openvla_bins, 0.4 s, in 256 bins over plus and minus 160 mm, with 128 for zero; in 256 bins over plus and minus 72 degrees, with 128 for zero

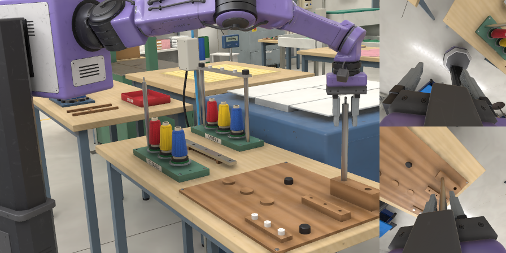R 400 -15 1277, 6 97 25, 98 0 -21, 33. L -462 -246 1754, 6 97 25, 81 10 -58, 94. Base. Camera 534, -6 -97 -25

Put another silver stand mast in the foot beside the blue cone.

128 128 128 128 128 128 1 128 128 128 128 128 128 255 128 128 128
